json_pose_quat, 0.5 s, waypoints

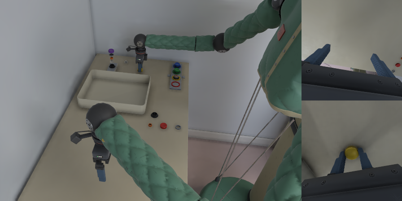R 742 -586 816, -1 0 -100, 0 -100 0, 35. L 716 368 1075, 0 0 -100, 0 -100 0, 110. Base. Camera 543 867 1803, 6 -75 -65, -99 -12 4
{"right": {"position": [0.742, -0.586, 0.816], "rotation": [0.000, -1.000, -0.001, 0.003], "gripper": 0.035}, "left": {"position": [0.716, 0.368, 1.075], "rotation": [0.000, 1.000, 0.000, -0.001], "gripper": 0.110}, "base": [0.000, 0.000, 0.000]}

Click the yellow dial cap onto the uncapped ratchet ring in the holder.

{"right": {"position": [0.741, -0.586, 0.831], "rotation": [0.000, -1.000, -0.001, 0.002], "gripper": 0.021}}
